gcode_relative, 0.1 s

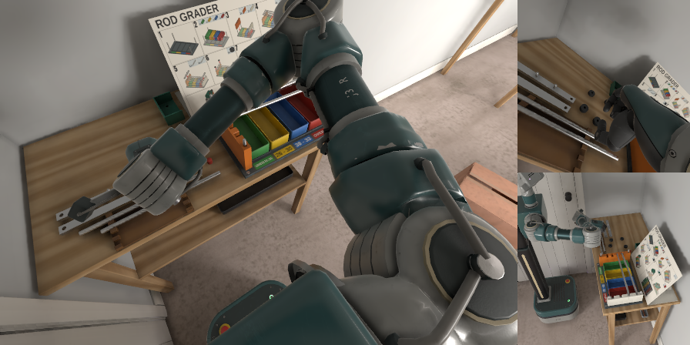R 467 21 119, 23 0 -97, 97 -1 23, 8, tips 17 30 106, 18 63 108, 6 43 74, -10 40 66, -22 39 59. Base. Head -32 59. Camera 111 -39 564, 44 -28 -85, -53 -85 0

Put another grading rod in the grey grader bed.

G91 G1 X-2.0 Y15.4 Z-17.7 A0.0 B0.0 C0.0 S8.3
